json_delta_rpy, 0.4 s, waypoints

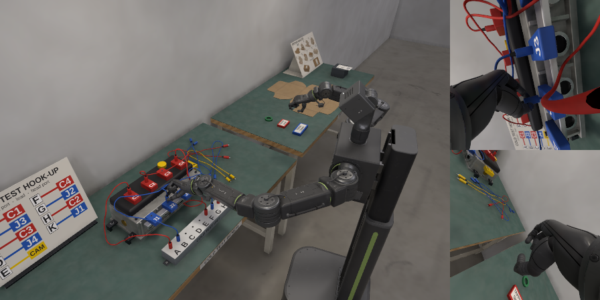R 381 -430 237, 30 -12 -95, 92 29 26, 14, tips 14 21 91, 14 58 91, 5 36 62, -8 34 55, -18 33 50. L 747 350 136, 60 59 -54, -74 67 -8, 3, tips 12 -28 104, 13 -49 105, 5 -37 53, -8 -36 47, -18 -35 43. Base. Camera 133 1248 1137, 30 -76 -58, -93 -37 1

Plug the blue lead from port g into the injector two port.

{"right": {"position": {"x": 0.5, "y": 0.3, "z": 0.0}, "rotation": {"roll": -0.1, "pitch": 0.1, "yaw": 0.0}, "thumb": {"thumb_x": 0.0, "thumb_y": -0.1, "thumb_z": 0.0}, "index": {"index_x": -0.3, "index_y": -0.3, "index_z": -0.5}, "middle": {"middle_x": 0.0, "middle_y": 0.0, "middle_z": 0.1}, "ring": {"ring_x": 0.0, "ring_y": 0.5, "ring_z": 0.1}, "little": {"little_x": 0.2, "little_y": 0.0, "little_z": 0.3}}, "left": {"position": {"x": 1.4, "y": 1.2, "z": -4.6}, "rotation": {"roll": -0.1, "pitch": -0.1, "yaw": 0.0}, "grip": 0.00, "thumb": {"thumb_x": 6.5, "thumb_y": -26.9, "thumb_z": -12.4}, "index": {"index_x": 5.5, "index_y": 26.4, "index_z": -14.4}, "middle": {"middle_x": 0.0, "middle_y": -0.1, "middle_z": 0.0}, "ring": {"ring_x": -0.1, "ring_y": -0.2, "ring_z": -0.2}, "little": {"little_x": 0.5, "little_y": 0.8, "little_z": 0.9}}, "base": {"forward": -0.1, "left": -0.1, "turn_left": 0.0}}
